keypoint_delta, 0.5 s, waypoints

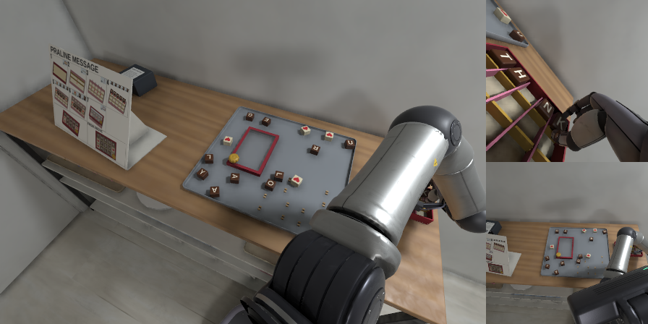R 544 593 352, 13 95 28, 39 -31 87, 14, tips 12 21 104, 13 58 105, 6 37 56, -8 35 51. Base. Head -46 52. Camera 1425, 0 78 62, 100 0 0

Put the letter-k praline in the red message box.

R500489500494505489504497511t500491500i500510500m500500502r500500502
